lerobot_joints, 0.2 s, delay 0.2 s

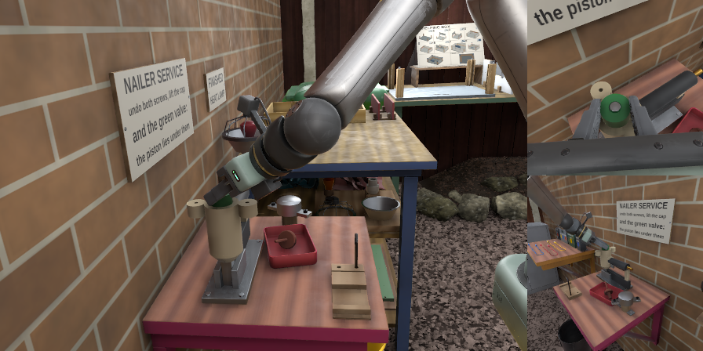R joints 40 26 60 121 -103 51 -63, 607 -14 188, 72 -39 -58, -48 -88 0, 36. Torso joints 383. Camera 429 643 441, 15 -94 -32, -99 -13 -6
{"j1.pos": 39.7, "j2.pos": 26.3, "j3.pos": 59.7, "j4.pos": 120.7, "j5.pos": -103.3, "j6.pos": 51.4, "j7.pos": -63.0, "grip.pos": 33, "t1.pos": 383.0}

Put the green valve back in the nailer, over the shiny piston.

{"j1.pos": 39.7, "j2.pos": 26.2, "j3.pos": 59.7, "j4.pos": 120.7, "j5.pos": -103.1, "j6.pos": 51.3, "j7.pos": -63.1, "grip.pos": 51, "t1.pos": 383.5}
